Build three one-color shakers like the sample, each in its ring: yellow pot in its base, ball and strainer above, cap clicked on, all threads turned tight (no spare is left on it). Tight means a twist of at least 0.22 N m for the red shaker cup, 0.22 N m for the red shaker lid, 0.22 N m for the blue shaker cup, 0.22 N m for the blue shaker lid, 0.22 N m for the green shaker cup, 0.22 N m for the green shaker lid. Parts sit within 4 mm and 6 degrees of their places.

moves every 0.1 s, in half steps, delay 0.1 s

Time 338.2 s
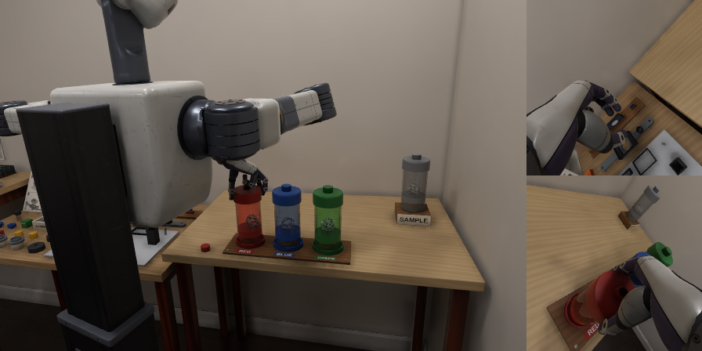C518 R483601519501600502597498524083t509500625i525598626m506597625r490543556l478541551e534532491 L399577581501600501452501412031t515476624i524430625m506430625r490460566l478461560e314534518

hold
R501520497t505527501i498488502m500485500e499504503
R500512500t502511501i499495501m500494500e496490501 Le500496500
R500506500t500499500i500501500m500501500e495480504
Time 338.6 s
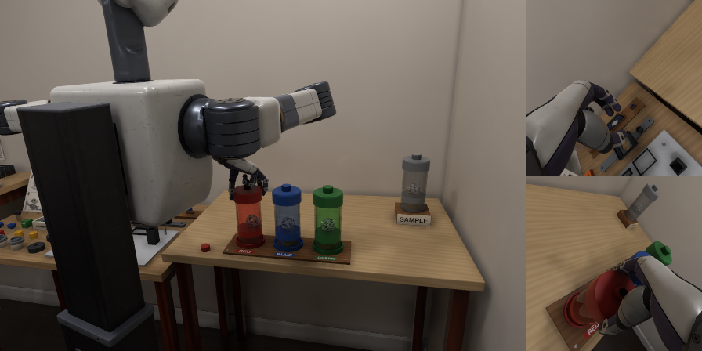C518 R483601518501600501597499524083t509499625i526598626m506597625r490543556l478541551e533531491 L399577581501600501452501412031t515476624i524430625m506430625r490460566l478461560e314533518

R500500500t500497500i500503500m500503500e494480502 Le500504500
Rt500496499i500502499m500504500e496486501
Rt503494499i499502499m500509500r500500503l500499503
Rt506494499i498503499m500507501r500499503
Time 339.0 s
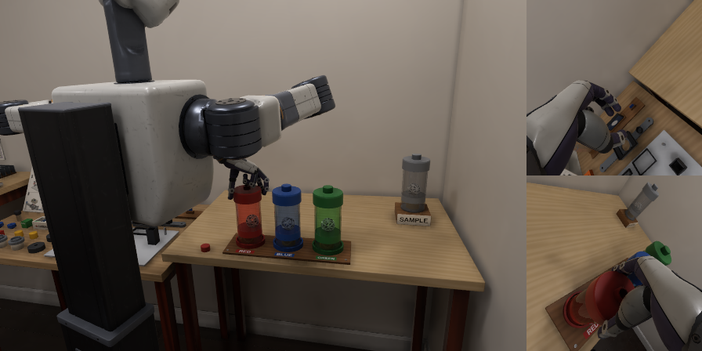C518 R483601519501600500597499523093t509494624i526602626m506601625r490543556l478541551e532527492 L399578581500600501452501412031t515476624i524430625m506430625r490460566l478461560e314534518

R497500499t507493498i497505498r500498507l501498506
R498490501t504497499i497506498r500499504l501499503
R500478500t501499500i498505498
R500460500i500504499r500500502l500500502e496448495
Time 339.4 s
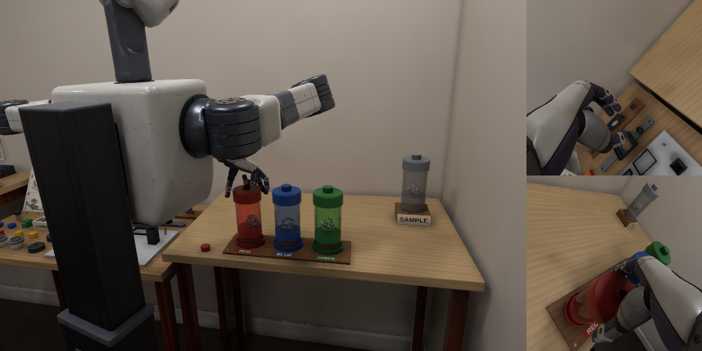C518 R483600519500600500597500523096t515487622i523605625m506607626r490541562l479539556e532527492 L399578581500600501452501412031t515476624i524430625m506430625r490460566l478461560e314533518

R500448500i501500500e495432493
R500450500e493438492
R500466500r500500502l500500502e495458493
R500484500
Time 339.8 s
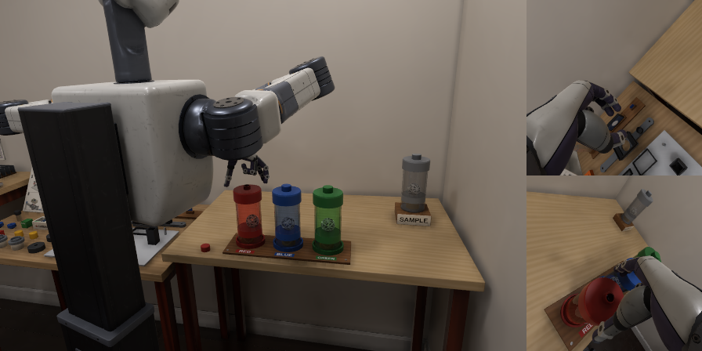C518 R483591518501600500597499523096t515487623i523606624m506607626r490541564l478539558e532516491 L399577581501600501452501412031t515476624i524430625m506430625r490460566l478461560e314534518

hold
R500500500
hold
hold
R489492498500492500500t500512501i500485501m500488499
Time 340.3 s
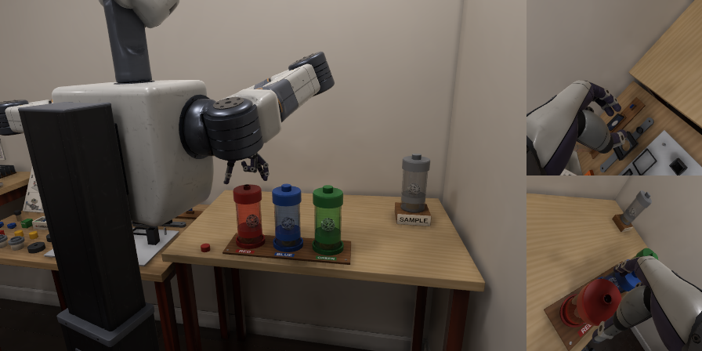C518 R483589519500600500597500523096t515487623i523606624m506607626r490541565l478539559e531513490 L399578581500600501452501412031t515476624i524430625m506430625r490460566l478461560e314534518

R475482494500482500500
R447470490500466500500t500514501i500488500m500489500
R425464483500452500500i500489500m500487501
R411474479500440500500i500488500m500487500
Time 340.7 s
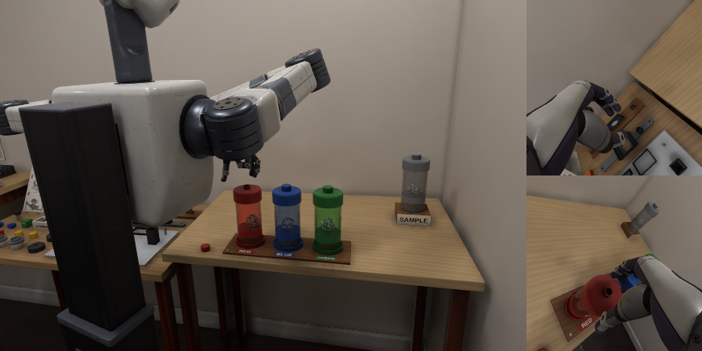C518 R476585517500600500592500539075t515502627i523590625m506594625r490541565l478539559e529511491 L399578581500600501452501412031t515476624i524430625m506430625r490460566l478461560e314534518

R410498480500436500500t500503498i500489500m500488500
R422538484498434501500t500509500i500495500m500495500
R440572488498434501500t500511500i500498500m500495500e481556524
R456600491499432503500t500503500i500497500m500498500e502594518
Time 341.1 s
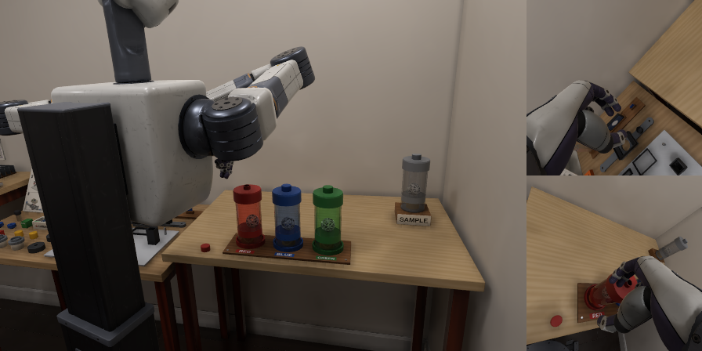C518 R459587513501600500566500575055t515509625i523578625m506581625r490541565l478539559e520510495 L399578581501600501452501412031t515476624i524430625m506430625r490460566l478461560e314534518

R465610492501434502500t501511499i500492499m500492498r500500498l501500498e513600512
R469616492501434502500t500503500i500498500m500498500r500499501l501500500e510586505
R469616490501436502500t501514498i500496499m500494499r500500499l500500499e518596496 Le498500501
R472606493501444502500t500499500i500505500m501503501r500500501l500500501e527606486
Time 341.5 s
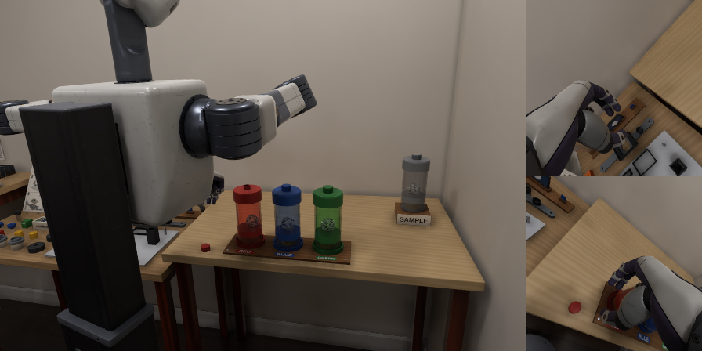C518 R451609512500600500526500597042t515518624i523573625m506575625r490540565l479539559e521527498 L399578581500600501452501412031t515476624i524430625m506430625r490460566l478461560e314533518

R479594495500456500500e528606479
R489570498500472500500t499494501e522582479
R497544499501486502500m500501500e517554481
R500520500e511524490
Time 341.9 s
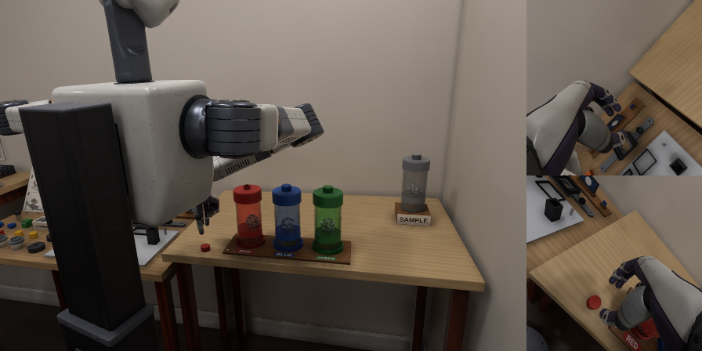C518 R447625511500600500499500600045t515517624i523577625m507577625r490540566l479539559e525546495 L399578581500600501452501412031t515476624i524430625m506430625r490460566l478461560e314534518

Re502510495
R500502500
hold
hold
R500514500e503528490
